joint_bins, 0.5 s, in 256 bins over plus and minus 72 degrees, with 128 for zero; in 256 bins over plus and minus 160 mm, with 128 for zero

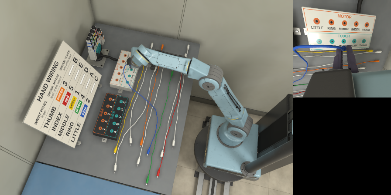R joints 14 33 10 61 -36 75 -40, 702 -128 115, 38 -19 -91, 22 -93 29, 10. Torso joints 237. Base. Camera 468 594 1296, 9 -43 -90, -97 -23 1

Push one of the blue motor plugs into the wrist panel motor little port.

117 131 124 131 142 93 187 1 128 128 128 128
